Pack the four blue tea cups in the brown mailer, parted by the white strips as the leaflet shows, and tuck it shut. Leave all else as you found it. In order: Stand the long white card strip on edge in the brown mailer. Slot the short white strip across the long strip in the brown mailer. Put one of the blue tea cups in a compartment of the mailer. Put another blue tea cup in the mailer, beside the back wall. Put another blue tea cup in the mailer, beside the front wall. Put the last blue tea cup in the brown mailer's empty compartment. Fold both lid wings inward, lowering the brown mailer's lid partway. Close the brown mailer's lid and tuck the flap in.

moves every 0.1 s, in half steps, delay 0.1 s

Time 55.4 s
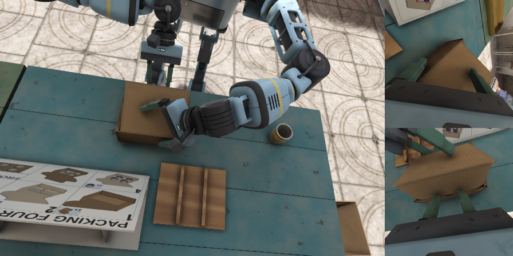C564 R496646347495577436400500509044e422598389 L494649317432571518454439565104e595613350

R502500490 L500508503
R502500490e504496499 L501508504502500496500
R501500489e504496499 L501510504500502494500
R499500493e503494500 L501512504500502494500
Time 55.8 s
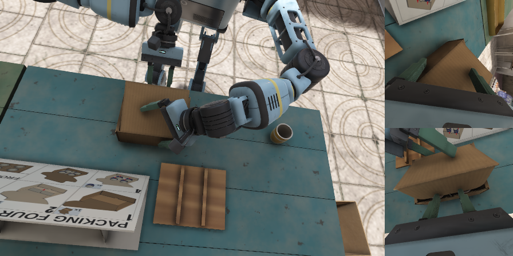C564 R496646345494577436400500509044e423598388 L494649317433572518453439564104e595613350

R499502498e500500500 L501514504500502494500
R500502503e504502499 L501516504501502492500
R501500504 L501518504
R501500504 L501516504502500493500
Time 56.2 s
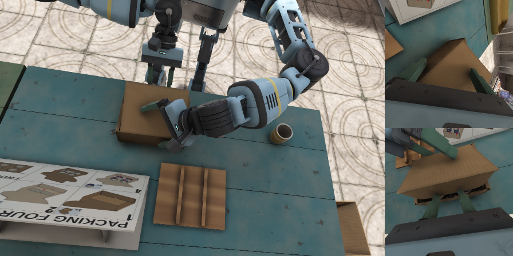C564 R497647345494577436400500509044e423597388 L494650317435574518452442565105e593612350

R500498506 L503516503502500493500
R499492511 L503518503501500492500
R501484520 L503518503501500492500
R502482527 L503516503501500492500
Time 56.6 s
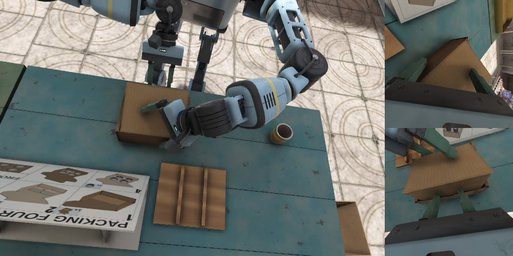C564 R497646347494577436400500509044e423597389 L494651317438576519450443566105e592612349

R502482524 L501516502
R502490514 L501514502500500494500
hold
hold
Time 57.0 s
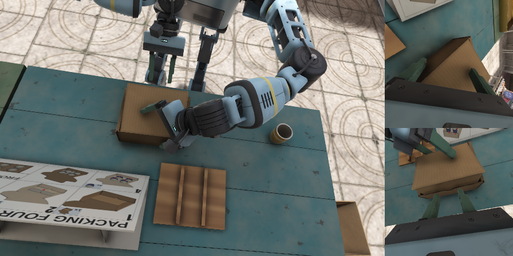C564 R497642352494577436400500509044e423595389 L494653317440578519449445566105e591612349

hold
R483494501500500500536 L501512502500500494500
R464486504 L501516502501502492500
R437476506e439488539 L501520502500502487500
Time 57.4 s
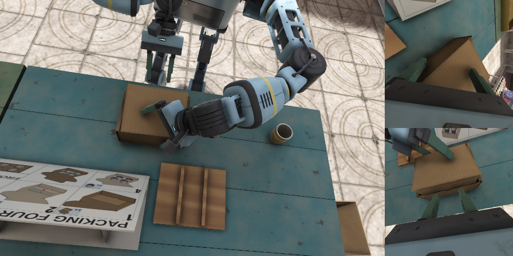C564 R495641352494577436400500509055e422595390 L494653317442579519448446566105e591612349

R413468509e417484560 L501522502498500486500
R401462510e406488575 L503524500498500486500
R397462512e412496582 L501522502498502486500
R398462510e419502587 L501520502
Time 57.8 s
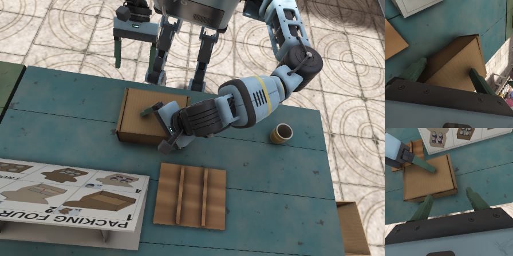C564 R478635354494577436400500509080e405592402 L495656317448583519445450567105e588610349

R406466509e432506584 L501518502
R429474506 L501518502
R453484503 L501520502
R479492500
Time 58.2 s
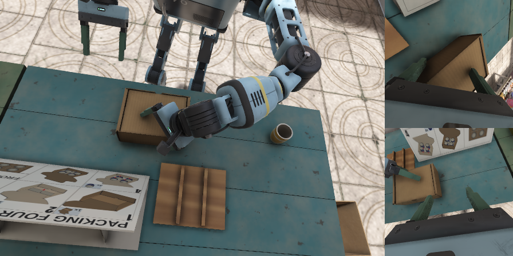C564 R457627356495577436400500509080e390593420 L495657317450584520444451567105e587611349

L500516500
R500500497498502501500 L500496497
L502472493
R500500500500500500500 L511438485490496495500e505456503
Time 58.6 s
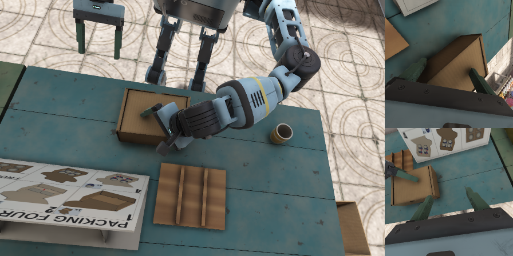C564 R456627356494576436400500510080e389594422 L495657317451585520444451567104e586611349

L525420484485492495500e525442508
L552428493476484494500e561440513
L577446508469478492500e597444525
L590458523464476491500e610442537
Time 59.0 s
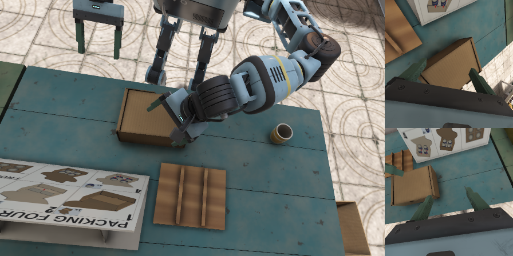C564 R456626356494576436400500509080e389593422 L503641315453588503436464568104e593600350

L594470536464474491500
L595468540461474491500
L599474539460474490500
L589478534465476490500
